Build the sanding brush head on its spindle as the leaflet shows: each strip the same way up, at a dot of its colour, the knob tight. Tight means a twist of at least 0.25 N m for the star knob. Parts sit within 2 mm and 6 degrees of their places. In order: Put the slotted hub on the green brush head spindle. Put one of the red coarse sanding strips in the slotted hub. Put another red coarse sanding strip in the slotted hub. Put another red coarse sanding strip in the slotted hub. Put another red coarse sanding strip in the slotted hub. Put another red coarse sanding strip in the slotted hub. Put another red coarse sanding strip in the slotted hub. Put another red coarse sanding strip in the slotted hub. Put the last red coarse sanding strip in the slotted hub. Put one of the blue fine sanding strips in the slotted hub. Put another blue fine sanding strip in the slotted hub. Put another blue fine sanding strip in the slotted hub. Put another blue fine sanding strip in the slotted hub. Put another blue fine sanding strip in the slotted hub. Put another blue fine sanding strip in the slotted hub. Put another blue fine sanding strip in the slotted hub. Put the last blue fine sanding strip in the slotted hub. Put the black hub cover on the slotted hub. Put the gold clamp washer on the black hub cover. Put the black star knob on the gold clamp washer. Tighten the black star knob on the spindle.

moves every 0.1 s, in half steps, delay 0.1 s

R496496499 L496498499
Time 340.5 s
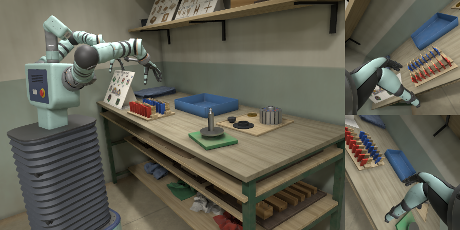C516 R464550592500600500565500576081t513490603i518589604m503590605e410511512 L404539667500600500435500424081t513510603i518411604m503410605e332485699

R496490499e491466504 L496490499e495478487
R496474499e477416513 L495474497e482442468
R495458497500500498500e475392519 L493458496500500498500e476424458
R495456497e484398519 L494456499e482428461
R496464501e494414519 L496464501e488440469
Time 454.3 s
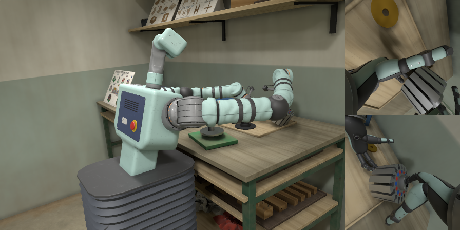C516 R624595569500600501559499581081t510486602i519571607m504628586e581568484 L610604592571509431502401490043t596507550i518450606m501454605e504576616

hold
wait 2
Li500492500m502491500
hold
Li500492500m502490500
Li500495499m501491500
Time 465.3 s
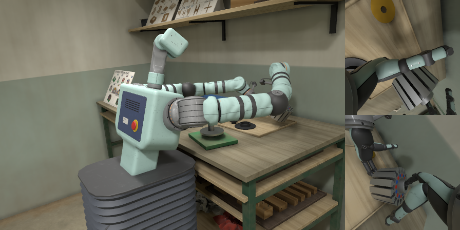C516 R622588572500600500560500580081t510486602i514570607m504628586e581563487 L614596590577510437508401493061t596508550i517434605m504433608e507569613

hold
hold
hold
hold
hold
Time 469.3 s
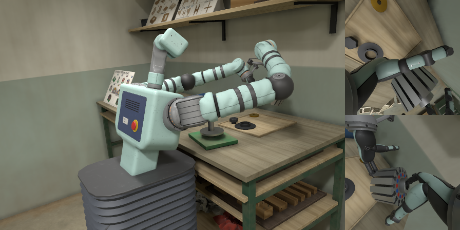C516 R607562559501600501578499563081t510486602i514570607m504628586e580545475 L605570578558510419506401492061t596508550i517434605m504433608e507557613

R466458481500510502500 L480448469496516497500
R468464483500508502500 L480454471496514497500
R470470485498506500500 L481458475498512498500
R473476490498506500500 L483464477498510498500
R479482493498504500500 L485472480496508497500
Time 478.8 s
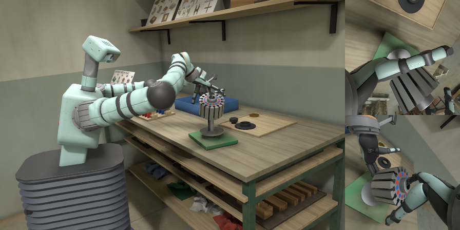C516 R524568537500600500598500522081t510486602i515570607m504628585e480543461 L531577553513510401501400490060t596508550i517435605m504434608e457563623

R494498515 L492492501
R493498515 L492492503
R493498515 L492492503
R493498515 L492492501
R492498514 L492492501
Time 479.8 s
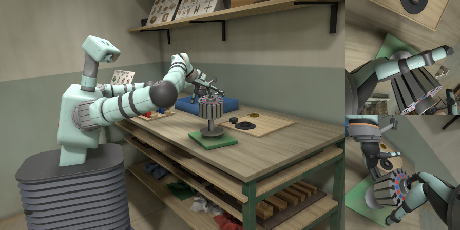C516 R523570542500600500598500522081t510486602i515570607m504628585e482543466 L531580555513510401501400491059t596508550i517436605m504436607e457565625

R493496509
hold
hold
hold
hold
hold
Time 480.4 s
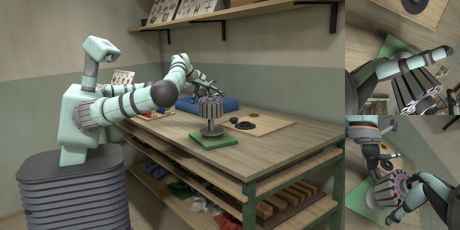C516 R524570543500600500598500522081t510486602i515570607m504628585e482543467 L531581555513509401501400491060t596508550i517435605m504435608e456566625

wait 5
R493496507
R492498510 L494492501
R492498510 L494494501
R493498509 L494496501
R494498511 L494496501
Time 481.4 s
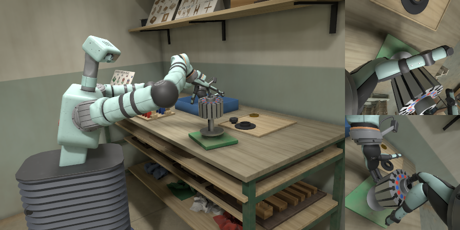C516 R523570544500600500598500522081t510486602i515570607m504628585e483543467 L531581555513509401501400491060t596508550i517435605m504435608e456566625

R494498511 L494496503
R493498509 L494496503
R493500509 L492496501
R492500510 L492494501
R492498510 L494494503
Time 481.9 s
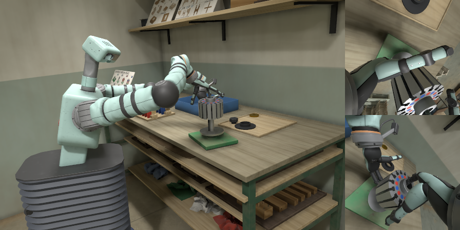C516 R523571545500600500598500522081t510486602i515570607m504628585e483544469 L531583555513509401501400491060t596508550i517435605m504435608e456567626

R494498511 L494496503
R494500511
R493500509 L494494503
R493500507 L494496503i500511498
R493500505
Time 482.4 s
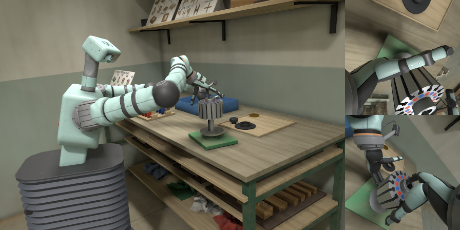C516 R523572546500600500598500522081t510486602i515570607m504628585e483544470 L531584555513509401501400491060t596508550i517435605m504435608e456568626

R495500505 L492496501
R495500505
hold
hold
R492498503 L494494503
R492500503 L494496503
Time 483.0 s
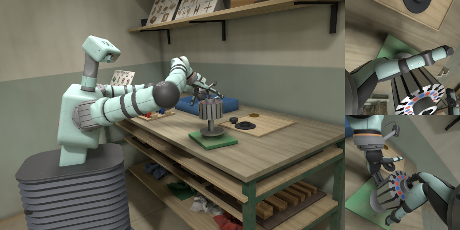C516 R523573547500600500598500522081t510486602i515570607m504628585e484545470 L531585555513509401501400491060t596508550i517435605m504435608e456568626

R495502505 L494498503
R495502505 L494498503m500508498
R493502505 L494498503
R492500503 L494500503
R494500503 L494500503
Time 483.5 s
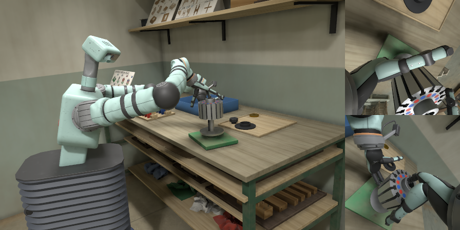C516 R523575547500600500598500522081t510486602i515571607m504628585e484545469 L531586555513509401501400491056t596508550i517439605m504439607e456569626

R496500503 L494498501m500506499
R496496501 L496498501m501506499
R496492499 L496500503m501507499
R495490497
R495488497 L494498503m500504499
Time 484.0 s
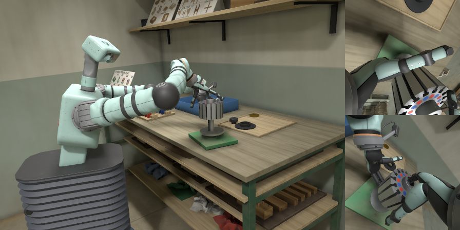C516 R523575546500600500598500522081t510486602i516571607m504628585e484546469 L531587555513509401501400491052t596507550i517442604m505443606e456570626

R496480499 L494500501
R496472501 L496500501
R496468501 L496500501
R498468500 L496500501m500502499
R498468500 L496502503
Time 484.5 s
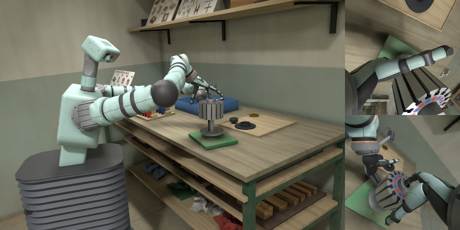C516 R523569545500600500597500522081t510486602i516571607m504628585e483542469 L531588555513509401501400491049t596507550i517445603m505446606e456571626

R496470501 L496502503
R496480501
R498490500
hold
hold
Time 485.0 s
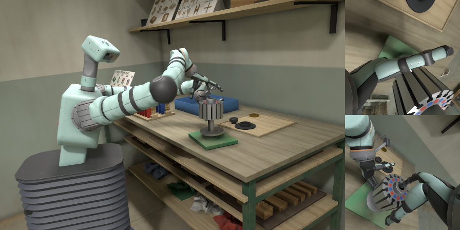C516 R523565545500600500597500522081t510486602i516570607m504628585e482540470 L531589556513509401501400491048t596508550i517446603m505448605e456571626

hold
R496496501
hold
R496496501 L494494503
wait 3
R500494502500502500500
R502492502500506500500 L498494500
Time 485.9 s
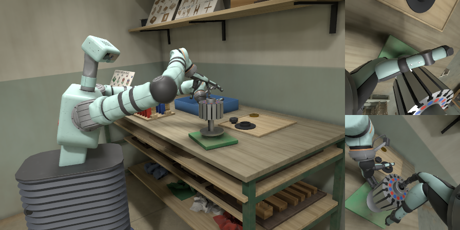C516 R523565545500600500597500522081t510486602i516570607m504628585e482540470 L530589556513509401501400491048t596508550i517446603m505448605e456571626

R509494503500512498500 L496492501
R517496503499518496500 L496492501
R523496504501526494500 L496492501
R525498504501530494500 L496490501
R527498503499530494500 L496490501
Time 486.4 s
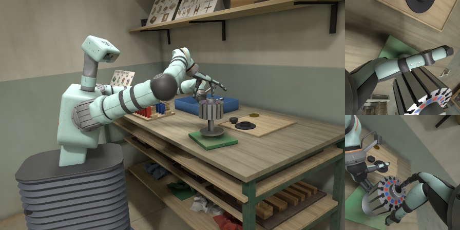C516 R528564546503600500600497505081t510486602i516570607m504628585e483538475 L530588556513509401501400491049t596508550i517445603m505447605e456570626

R525500506499528494500 L496490501
R519504505499522494500 L496490501i500501500
R513512502499516496500 Li500501500
R504516499500508498500
R498516500
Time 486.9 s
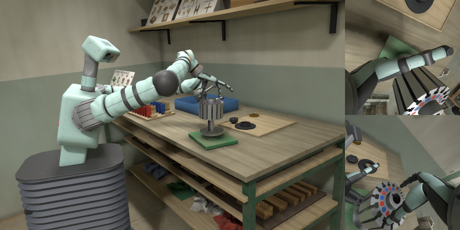C516 R534567547506600498598493484081t510486602i516570607m504628585e484537481 L530587556513509401501400491051t596507550i517443604m505444606e456570626

R496512501
R496508499
R496506499t499500500 L496494501
R496506501t498504501
R498504500t499504502
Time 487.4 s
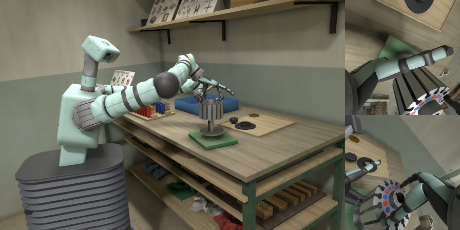C516 R534570547506600498598493483081t509485601i516570607m504628585e484539481 L530587556513509401501400491051t596508550i517443604m505444606e456570626

R498504500 Lm500505499
hold
hold
hold
R496502501500502500500
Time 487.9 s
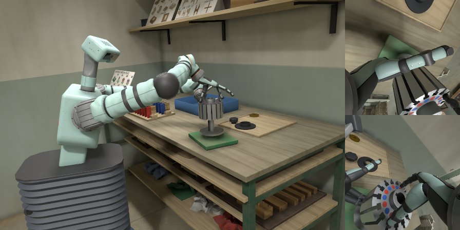C516 R534571547506600499598494483081t507485601i516570607m504628585e485539481 L530587556513509401501400491051t596508549i517443604m505444607e456570626

R496504501500500502500
R498502500500494500500
R498502500500490498500
R496502503500484498500
R496502503500476498500
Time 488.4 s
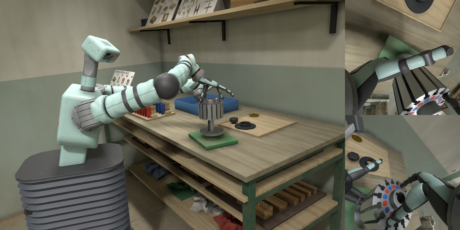C516 R534571547505600499599495488081t507486601i516571607m504628585e485540479 L530587556513509401501400491051t596508549i517443604m505444607e456570626

R496502503500468498500
R497504505500464498500
R497504505500462498500
R497502505500462500500
R497502505500462500500
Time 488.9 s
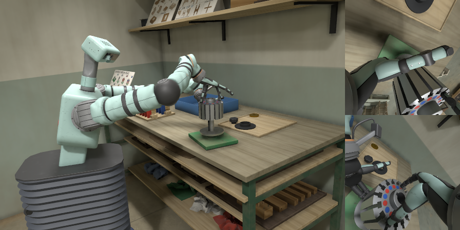C516 R534571548505600500599495515081t507486601i516571607m504628585e485544475 L530587556513509401501400491051t596508549i517443604m505444607e456570626

R495502505502462498500
R493502505502462498500
R495502505502460498500
R495502505502460498500t502503501
R495502505500462500500
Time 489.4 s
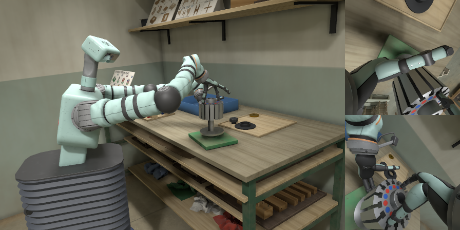C516 R534571549504600502585495552081t507486601i515571607m504628585e485551469 L530587556513509401501400491051t596508549i517443604m505444607e456570626

R495502507500462500500
R493502507502462500500
R493502505502462500500
R493502505502462498500
R493502505502462498500
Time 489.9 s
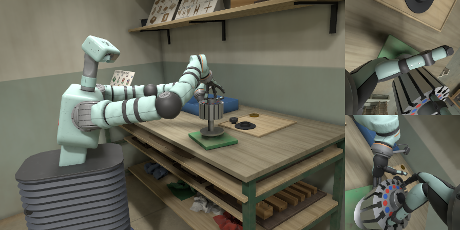C516 R533571549503600503565496576081t507486601i515571607m504628585e485554469 L530587556513509401501400491051t596508549i517443604m505444607e456570626

R491502506500460500500
R491502506500460500500
R493502505502462500500
R492502503502462500500
R490502504500462500500
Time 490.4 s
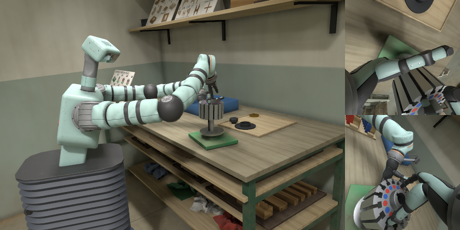C516 R533571550502600504530495595081t508486601i515570607m504628585e487558473 L530587556513509401501400491051t596508549i517443604m505444607e456570626

R490502504500462500500 Lm499505498
R492502503500462500500
R492502503502464500500
R490502504502470500500 Lm500505498
R492502503500476500500
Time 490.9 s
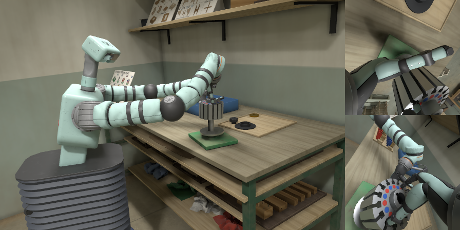C516 R532571550500600505500495600081t508486601i515570607m504628585e488559478 L530587556513509401501400491052t596508550i517443604m504444607e456570626

R494502501500480500500
R492500501500486500500
R492500501500490500500
R496498501500492500500t499501500
Rt499501501
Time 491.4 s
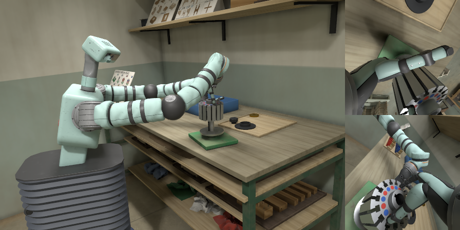C516 R531572550499600505483495598081t509488602i517569607m504628585e488559482 L531587556513509401501400491055t596508550i517440605m505440607e456570626

Li500505499
hold
hold
hold
R494496501 L494496501
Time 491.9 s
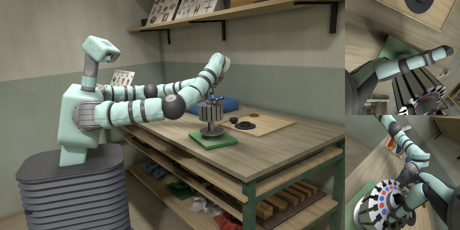C516 R531571550499600505482495598081t508489603i517570607m504628585e488558482 L531587556513509401501400491056t596508550i517438605m505439608e456570626

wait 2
Li500506499
hold
R496494501
R496484501 Li500506499
R494476499500502500500 L494494501
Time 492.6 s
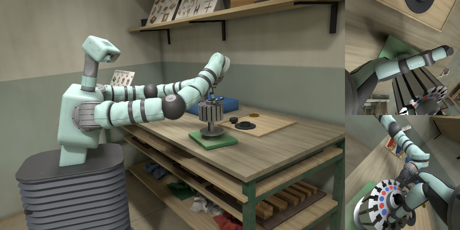C516 R531571550499600505482495598081t508490603i516570607m504628585e488558482 L531588556513509401501400491055t596508549i517439605m505440607e456570626

R494470499500510500500 L494496501
R496470499500520500500 L494498501
R497476496500534500500 L494500501i500506498
R499486494500544498500 L494500501
R499488492500548498500 L494500499
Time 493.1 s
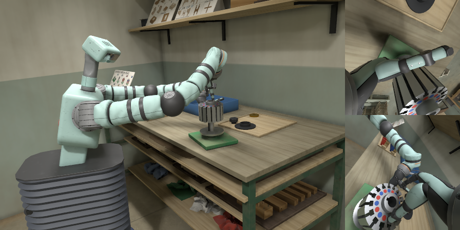C516 R531565550499600505498495600081t508490603i516570607m504628585e488555479 L530589556513509401501400491055t596507550i517440605m505440607e456571626

R497486492500548500500 L494500501m500509497
R497486494500550500500 L494502501
R499488494500550500500 L494502501
R499488494502548500500 L494502501i499505499
R499488494500548498500 L494502501
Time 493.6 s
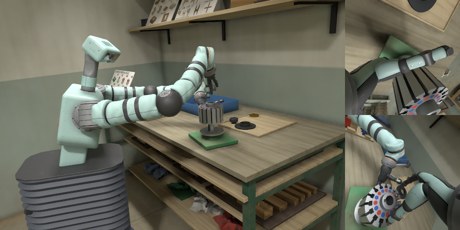C516 R532563547502600504548495588081t508490603i516570607m504628585e485551469 L530591556513509401501400491054t596507550i517441604m505441607e455573627

R499488494500550498500 L494502501
R497486496500550500500 L494502501
R497486494500548500500 L494502501
R497488494500546500500 L494500503
R499488496500542500500 L494498501
